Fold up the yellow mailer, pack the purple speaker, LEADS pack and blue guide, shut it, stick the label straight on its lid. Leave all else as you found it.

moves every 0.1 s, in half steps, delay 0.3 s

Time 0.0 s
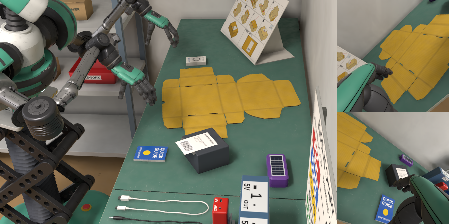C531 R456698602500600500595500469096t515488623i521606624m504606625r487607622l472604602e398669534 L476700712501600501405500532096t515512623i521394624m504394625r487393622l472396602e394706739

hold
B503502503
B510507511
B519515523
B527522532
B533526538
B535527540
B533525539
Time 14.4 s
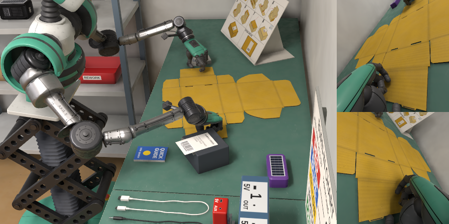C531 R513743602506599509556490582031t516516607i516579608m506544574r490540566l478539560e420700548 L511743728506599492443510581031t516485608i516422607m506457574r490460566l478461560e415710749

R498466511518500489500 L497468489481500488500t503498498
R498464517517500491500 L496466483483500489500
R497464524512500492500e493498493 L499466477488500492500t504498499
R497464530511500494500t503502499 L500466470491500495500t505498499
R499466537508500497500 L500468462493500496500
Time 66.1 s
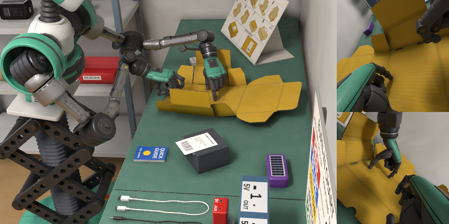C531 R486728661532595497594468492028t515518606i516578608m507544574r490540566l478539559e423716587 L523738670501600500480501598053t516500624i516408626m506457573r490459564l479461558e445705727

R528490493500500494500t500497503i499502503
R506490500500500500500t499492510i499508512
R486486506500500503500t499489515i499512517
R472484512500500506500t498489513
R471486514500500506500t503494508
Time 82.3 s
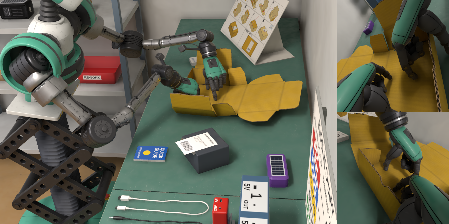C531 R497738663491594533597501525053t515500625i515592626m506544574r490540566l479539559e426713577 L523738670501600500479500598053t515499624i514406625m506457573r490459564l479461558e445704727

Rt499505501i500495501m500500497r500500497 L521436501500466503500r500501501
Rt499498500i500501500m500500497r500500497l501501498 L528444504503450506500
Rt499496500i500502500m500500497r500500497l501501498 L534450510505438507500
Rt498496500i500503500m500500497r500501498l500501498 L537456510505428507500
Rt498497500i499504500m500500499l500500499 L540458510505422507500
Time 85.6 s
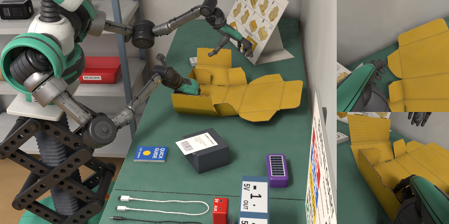C531 R498738663491594534597500526050t516501625i515588626m506544573r490541565l479539559e425713577 L543704676487599498401487489096t516536607i521371608m504373610r486378610l469386594e459689715

L509536514500506506500m500499500r500495497l500497496
L511556521499510507500t501500500l500498497
L509562522499510507500t501500500l500499498
L508560521499508507500
L506556517499506504500
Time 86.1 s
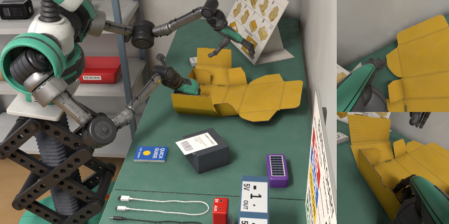C531 R498738663491594534597500526050t516501625i515588626m506544573r490541565l479539559e425713577 L543708678484599499402484492096t514536606i521370607m504370608r487369604l470377585e459690716

L503554511499504504500
L500554508500504503500
L496544507
L485528508
L482512508
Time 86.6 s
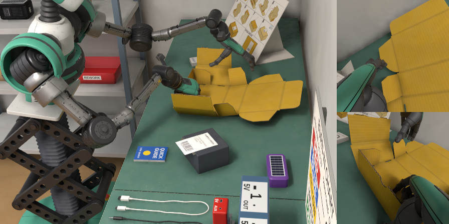C531 R498738663491594534597500526050t516501625i515588626m506544573r490541565l479539559e425713577 L544723682479598499402479499096t515536606i521370607m504369608r487369604l470377586e456694718

hold
hold
L503502500
hold
hold
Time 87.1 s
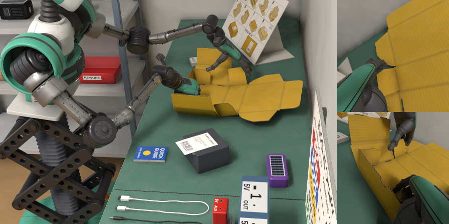C531 R498738663491594534597500526050t516501625i515588626m506544573r490541565l479539559e425713577 L541727683480598500402480499096t515536606i521370607m504369608r487369604l470377586e453698720

L496502499501496501500
L486502498501494501500
L480502495500492503500
L479500497499490501500
L477494490500482503500
L474488484500474503500
L471488481500468503500
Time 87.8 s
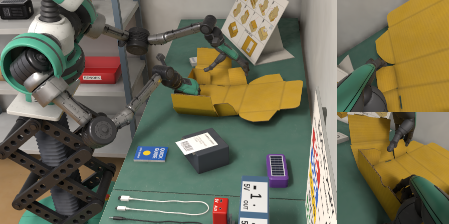C531 R498738663491594534597500526050t516501625i515588626m506544573r490541565l479539559e425713577 L538726683479598499402479495096t515536606i521370607m504369608r487369604l470377586e452699721

L470494483501470499500i498502501m500502501
L466500490503480497500i497504502
L463506499504492496500i495505503m501504501
L461510507504498496500i495507505
L462514509504498496500i494509506m501505502
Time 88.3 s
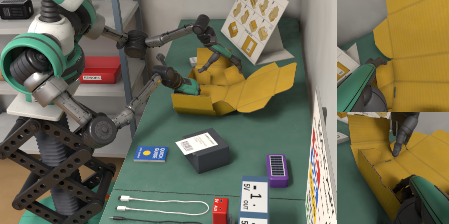C531 R498738663491594534597500526050t516501625i516588626m506544573r490541565l479539559e425713577 L531723679481598494405480475096t515536606i524367605m504367607r487369604l470377586e450702720

L463520507504498496500i493511507
L466524507503498497500i492512508
L469528507503498497500i491514509m502505502
L475530507503498500500i491516511
L483528504502498504500i490517511
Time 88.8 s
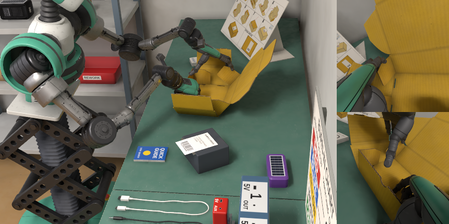C531 R498738663491594534597500526050t516501625i516588626m506544573r490541565l479539559e425713577 L521723680492600497404491472096t515536606i525364602m503369607r487369604l470377586e442708727

Li490519512m503504502
Li491520513m504504502
Li491522513m505503501
Li491523513
Li491523513m506502500
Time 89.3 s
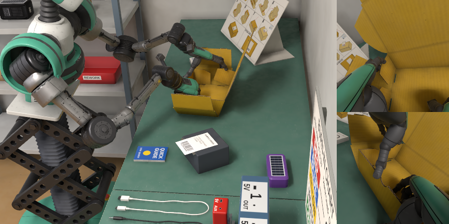C531 R498739663491594534597500526050t516501625i516588626m506544573r490541565l479539559e425713577 L517725680499600498404499472096t515536606i523364602m502370609r487369604l470377586e438710730

Li491524513
R504518498 Li491524513m506500499
Li491524513m507500499
Li491524512m507499499
Li492523511m507499499
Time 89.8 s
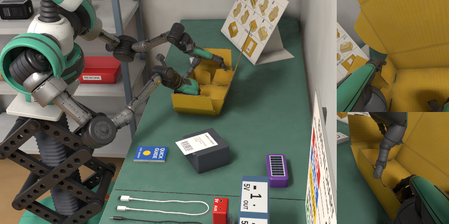C531 R498739663491594534597500526050t516501625i516588626m506544573r490541565l479539559e425713577 L517724680500600499404499472096t515536606i522367605m502372610r487369604l470377586e438710730

Lm507498499
Li494521510m508499499
Li498516507m503500500
Li500511505m500501501
Li503506503m497501501
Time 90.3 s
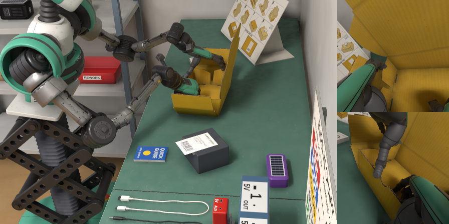C531 R498739663491594534597500526050t516501625i515589626m506544573r490541565l479539559e425713577 L517724681500600499404500471096t515536606i514377611m505370608r487369604l470377586e438710730

Li505503503m497500501
L500526503i506501502
L499526504i507499501
L499530504498500511500i508498500m499501500
L500534503499500504500i508497500
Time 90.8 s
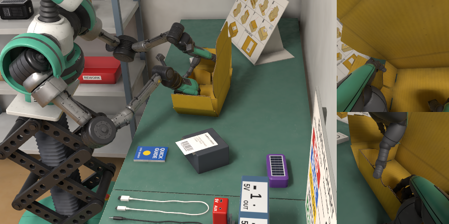C531 R498739663491594534597500526050t516501625i515589626m506544573r490541565l479539559e425713577 L517724680500600499404499471096t515536606i511382612m505369608r487369604l470377586e438710730

L503536503500502500500i508497500
L504536501501502499500i508500502
L504532501501502501500i508503503m500504502
Li508504503
Lm500503502
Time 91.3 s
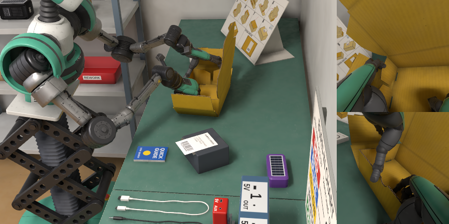C531 R498739663491594534597500526050t516501625i515589626m506544573r490541565l479539559e425713577 L516726681504600500405504470096t515536606i517371607m504367606r487369604l470377585e435711731

Li502507505m500500501
L506526500i501509506m500499500
Lt502499501i500510507
Li499511507
Li498512508
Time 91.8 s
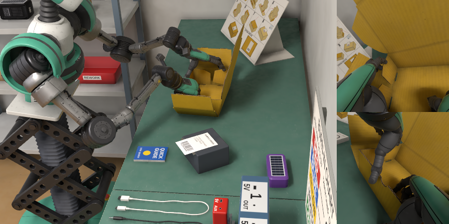C531 R498739663491594534597500526050t516501625i515589626m506544573r490541565l479539559e425713577 L516726681505600500405505471096t514537606i526366604m504370609r487369604l470376585e435711732

L501526501i497513508
L494528503500500508500i497513509
L489528506499500513500t503499502i497514509
L483528506498500514500t502499501i497514509
L483528506i497516510m501501500
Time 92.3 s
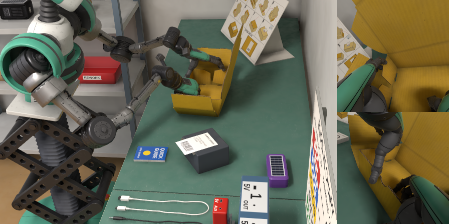C531 R498739663491594534597500526050t516501625i515589626m506544573r490541565l479539559e425713577 L516726681506600500404505471096t514537606i524367604m504369608r487369604l470376585e434711732

L490530505502500507500t499500500i498517510
L500532503503500503500i498517510m502501500
L501534501504500498500t498501499i497518510
L499532501503500500500i497518510
Li497519511m502502501
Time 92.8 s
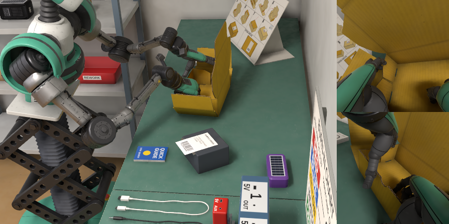C531 R498739663491594534597500526050t516501625i515588626m506544573r490541565l479539559e425713577 L512728682506600501405506470096t517536607i523367605m503369608r487369604l470376585e431712734

L500524500
Li496520511m502502501
hold
Lt500499500i496521511
L500524500498500511500
Li496522512m502503502
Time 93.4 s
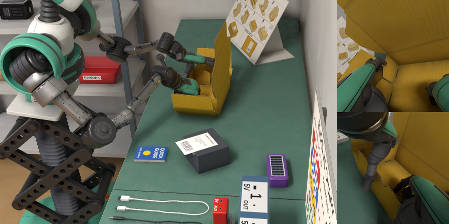C531 R498739663491594534597500526050t516501625i515588626m506544573r490541565l479539559e425713577 L513729682513599503405513471096t515537605i522368605m504369608r487369604l470376585e430713735

Lt500499501
R500506497503498497500 Li496523512
R496492499504498487500 Lm503503501
R493478499506500479500 L499524501i496523512
R490466502509500476500m500500501r500500501l500500501 Li496523512
R488460492509502478500 Lt501499501i496523512
R486454479506506484500m500500501 Li496524512
R486450465505508488500
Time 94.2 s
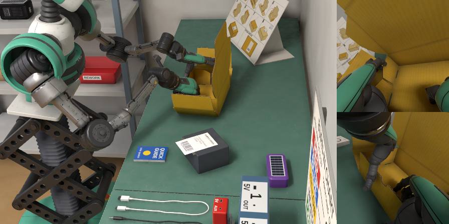C531 R497736663501593537596488526051t515501625i515592625m506544573r490541565l479539559e421715573 L513729682513599503405513471096t515537606i522369606m504370608r487369604l470376584e429713735

R486450460502506491500 Lm503501501
R485450451498502496500
R483452441494496500500e498474446 Li495524512
R483452433490492502500e502466439
R483454430486490503500t500498500i500502500e503462440 Li495525512m504501500
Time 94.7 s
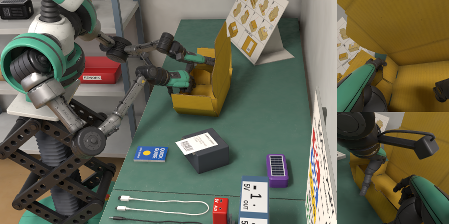C531 R494724657514590541595476521051t515501625i515592625m506544574r490541566l479539560e417716567 L513729682513599503405514471096t515536606i522369606m504370608r487369604l470376584e429713736

R484456431482488502500t500492500i500508500
R487454431479484499500t500488499i500513499
R486456430476482497500t500489498i500511498
R486456430473480494500
R487458431471478493500 Li495526511
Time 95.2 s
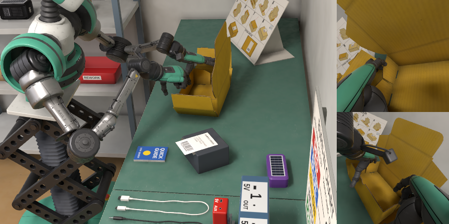C531 R489711639512594532593478530059t515496625i515597625m506544574r490541566l479539560e416706551 L513729682513599503405514471096t515536606i521369607m504370608r487369604l470376584e429713736

R489460433470478491500
R492472452477484495500
R498486479 Li496525511m503501500
R503500497
L499526501498500514500
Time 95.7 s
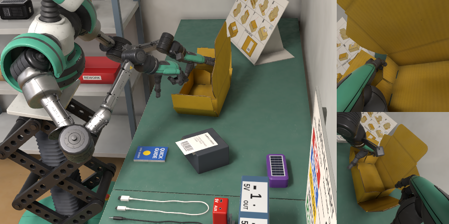C531 R485701622514598513585481548072t515488623i515606623m506544574r490541566l479539560e415697541 L513729682514599503405514471096t515536606i521370607m504370608r487369604l470376584e429713736

Li497523511
hold
Ri501500500m500500501 Li498522511m501502501
Ri503500500m499501513
Ri506500500m499511534
Ri507501500m499541547 Li499521510
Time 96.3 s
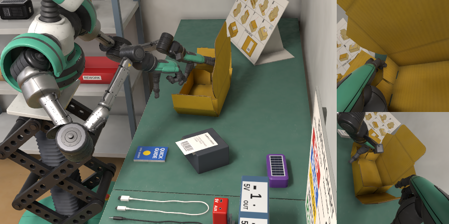C531 R485700619515599509584483552072t515488623i515606623m506544574r490541566l479539560e415695540 L513729682514599503405514471096t515536606i519372608m505369608r487369604l470376584e429713736

Ri506501500m501555536
Ri503500501m501550517 Lm500502501
Rm501526502 Li499520510
Rm501512500
Rm500505500 Li500519510
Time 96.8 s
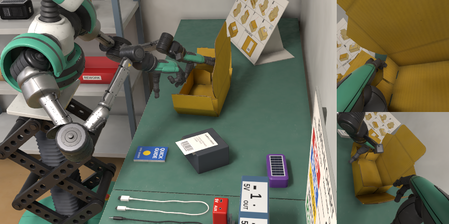C531 R485700619515599509584483552094t515488623i523606624m506587625r490541566l479539560e415695540 L513729682514599503405514471096t515536606i520372608m505370608r487369604l470376584e429713736

Rm500503500 Lm500501502
hold
Li500519509
hold
hold
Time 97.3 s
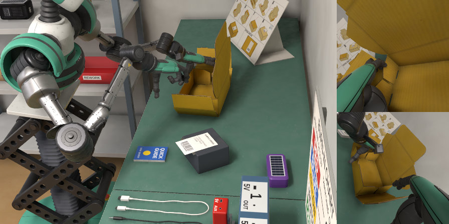C531 R484700619515599509584483552096t515488623i523606624m506606625r490541566l479539560e415695540 L513729682514599503405514471096t515536606i520371608m504369608r487369604l470376584e429713736

Li500518509
Lm501502501
Lt500499501i501518509
hold
Li501517509m500503500
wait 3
Li501516509m500501501
hold
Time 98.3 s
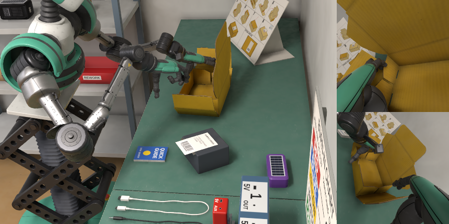C531 R484700619515599509584483552096t515488623i523606624m506606625r490541566l479539560e415695540 L513729682514599503406514471096t515536606i521371608m504371608r487369604l470376584e429713736

hold
hold
Li501516508m501501501
Lt499500500
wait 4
Lm501501501
hold
Lt501500499
hold
hold
R508508486501490499500t500508502i500495501m500497500 Li500516509
R510514471503480497500t500514502i500490501m500491500 Lt500498501m500501501
R514520464504476496500t500516501i500486500m500488500
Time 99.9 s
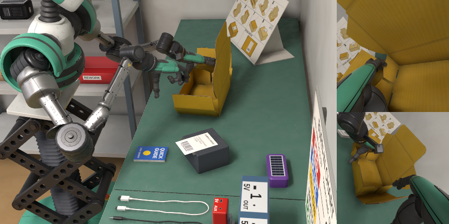C531 R484700619515599509584483552096t515488623i523606624m506606625r490541566l479539560e415695540 L513729682514599503406514470096t515537605i521371607m504370608r487369604l470376584e429713736

R513526468503478497500t500512500i501488500m500488500 Lt500498502
R513534477503482497500t500510500i501489500m500488500
R515542484503484497500t500512500i500487500m500488500
R517546496504486496500t500507500i500489500m500488500
R520546505505488494500t500505500i500495500m500490500
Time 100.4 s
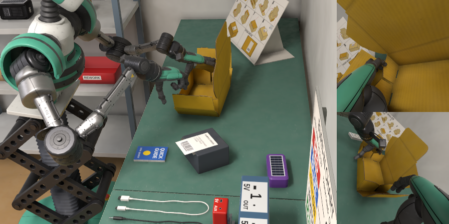C531 R486704613515598514574479564071t515505624i524590625m506593625r490541566l479539560e408694535 L513729682514599503405514470096t515537605i521370607m504369608r487369604l470376584e429713736

R525536520507492493500t500503500i500497500m500495500
R530526533508494491500m500497500 Li501516510m501501501
R534518542511496491500i500498500
R536514547512496490500t501509499i500495499m500495499r500500498l500500498
R537512548512498490500t501515497i499492499m500491498r500500497l500500497 Lt501499501m501502500
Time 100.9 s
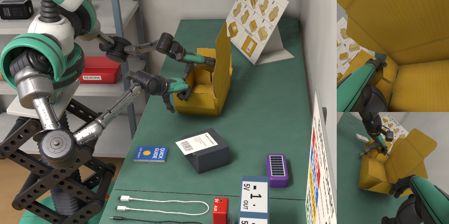C531 R491713614519596520566473570048t515515625i524578625m506578625r490541566l479539560e404697535 L513729682514599503405514470096t515536606i521370607m504369608r487369604l470376584e429713736

R535512548512498490500t500499500i500501500m500500501r500500501l500500501
R531510540511496491500m500503501l500500502
R527508533508496491500i501507501m500505501l500500502 Lm501502501
R524508527507496493500 Lt500499501
R522510529508496494500t500499500i500503500 Li501517509
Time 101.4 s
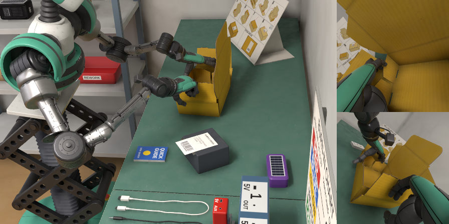C531 R499716626527591531560459569040t515520624i523574625m506575625r491540566l479539559e410705545 L513729682514599503405514470096t515536606i521370607m504370608r487369604l470376584e429713736

R521518539508496494500i500503500
R519524547508498494500
R515524546503496497500
R511520538499492501500i501505501 Li500517509
R511518532494490503500
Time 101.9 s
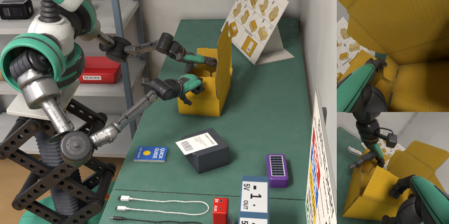C531 R504718634531588537555452568045t515517624i523576625m506577625r490541566l479539560e412707549 L513729682514599503405514470096t515536606i522370607m504370608r487369604l470376584e429713736

R511518529496490504500
R509512519i500499500 Li499517508m500501501
R506508508497498503500i500498500
R503506503i500497500m500502501
hold
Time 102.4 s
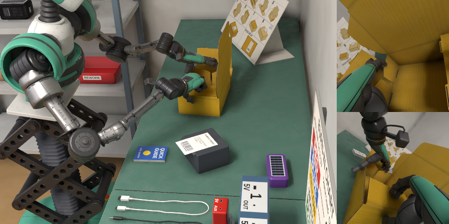C531 R506722642528588539551452572047t515516624i524580626m506576624r490541566l479539560e418709556 L513729682514599503405514471096t515536606i522370607m504370608r487369604l470376584e429713736

hold
R506514503492492506500i500494500m500496501 Lt501499500
R509520505482482511500 Li499518510
R510524507476478514500i500494499
R506522505476478514500i500493500m500502500
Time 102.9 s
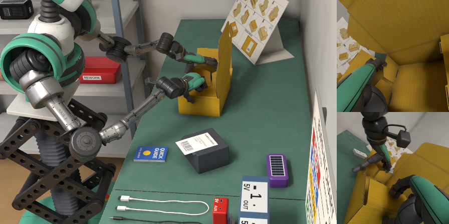C531 R506722642528588538551453572046t515516624i524577626m506577625r490541566l479539560e418709556 L513729682513599503405514471096t515536606i522370606m504370608r487369604l470376584e429713736

R501520501479480514500
R498516496482482511500t501507500i499498500m500496499r500500499
R497514494483484509500t501508499i499498499m500494499r500500498l500500499 Lt501498502
R497514494483486506500t500508499i499497499m500493499l500500498 Li498518511m501501501
R498512496487492505500t500506499i500495499m500495499r500500498
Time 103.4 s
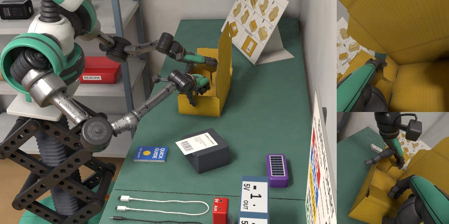C531 R506726643512596526540471587041t515516624i524569626m506576625r490541566l479539560e427703559 L513729682513599503405514471096t515537605i522370606m504370608r487369604l470376584e429713736

R498512496494496503500i500495499l501500498 Li498519511m501501501
R500510494t500503500i500495499m500496500 Lm501501501
R500510494i500495499r499500499 Li499519510
R501510496t500502500m500497500
R503508497t500503500i500495500m500496500 Lt500499501
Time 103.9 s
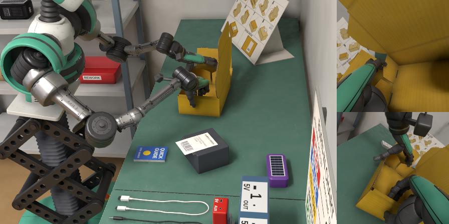C531 R505729641507598518534481592027t516526623i523568625m506569624r491541564l479539557e431700561 L513729682514599503405514471096t515536606i521370607m504369608r487369604l470376584e429713736

R503510497 Li499520510
Rt500503499i500495499m500496499
R501512496t500505499i500494499m500495499
Rt500506499r500500499 Lm502501500
Rt500507499i499494499m500495499l500501499
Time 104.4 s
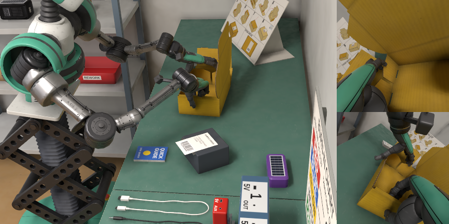C531 R505729641507598518533481592020t516529623i523564625m506565625r490541563l479539557e430701561 L513729682514599503405514471096t515536606i521370607m504369609r487369604l470376584e429713736

Rt500509498i499493498m500494498
Rt501510498i499492498m500493498
Rt501511497i499491498r500500499l500500499 Lm501501500
R503508497t501511497m500492498
Rt501512496i499490497m500492497
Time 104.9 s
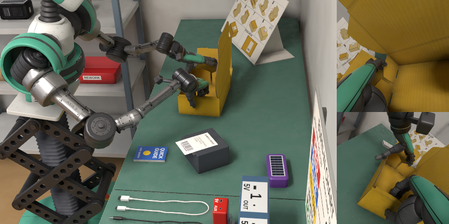C531 R505730641507598518533481592017t515531623i524562625m506563625r490541562l479540556e430701561 L513729682514599503405514471096t515536606i521370607m504370608r487369604l470376584e429713736

R503506497t501513496
Rt501514495i498490496m500491496r500500499l501500499 Li498520509
R503504497t502515495i498489496
Lm501500500
Rt502517494i498488496m499490496r500500499 Lt500499500
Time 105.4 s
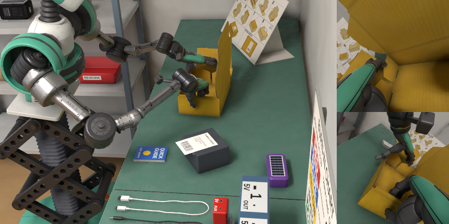C531 R505730641507598518533481592016t516532623i524561626m506563625r490541561l478540555e430701561 L513729682514599503405514471096t515536606i521370607m504370608r487369604l470376584e429713736

Li498520510
Rt502519493i498487495m499489495l500501499
hold
R503502497t502520493i498486495m499488495r500501499
Rt503521492 Li498520511
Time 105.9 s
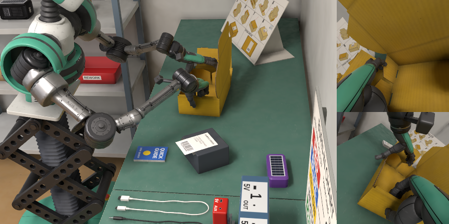C531 R505730641507598518533481592015t516532623i524561625m506562625r490541560l479540554e430701561 L513729682514599503405514471096t515537605i521370606m504370608r487369604l470376584e429713736

Rt503522491i497485494m500487494 Lt501498502
Rt502519493i498488495m500489495r500500499l500500499
Rt501507498i499495498m500496498l500500499 Li498520511
Rt500499500i501500500m499500500r500500501l500500501 Lm501500501
Rt500498500i500501500m499501500r500500501l500500501
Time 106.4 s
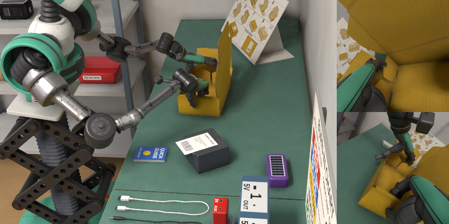C531 R505730640507598518533481592014t516533623i523561625m506562625r490542559l478541553e430701561 L513729682514599503405514471096t515537606i521370607m504370608r487369604l470376584e429713736

Rt500498500i500501500m500501500
Rt500498500i500501500m500501500
hold
R503502500t500499500m500500499
Rt500501500 Li498521510
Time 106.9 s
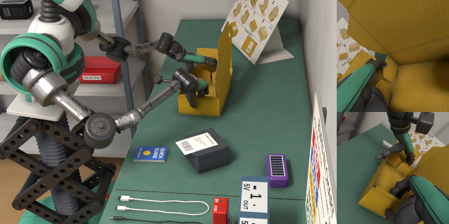C531 R505730640507598518534481592020t515530623i524565626m506566625r490542559l478541554e430701561 L513729682514599503405514471096t515536606i521370607m504369608r487369604l470376584e429713736

R504500501504500498500t500501500i500499499 Lm501501500
R504500501510500495500
R504500501513500495500
R506502503515500495500
R507502504515500495500i499498500m500498500
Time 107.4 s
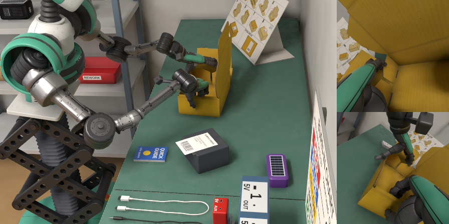C531 R505729640507598519534479592021t515530623i524565625m506567625r490542559l478541554e430701560 L513729682514599503405514471096t515536606i521370607m504370608r487369604l470376584e429713736

R504502504514500497500
R504502504510500498500
Rt500504499 Lm502500500
Rm499499499
Rt500505499
